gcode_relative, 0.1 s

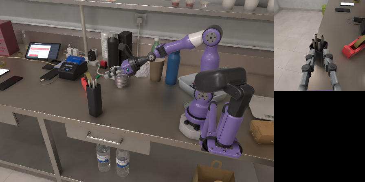R 418 10 225, 87 20 -45, 23 -97 0, 17. Camera 118 734 641, 19 -82 -54, -97 -24 3

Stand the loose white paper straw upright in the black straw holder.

G91 G1 X-10.5 Y-2.7 Z6.8 A0.0 B0.0 C0.0 S50.0
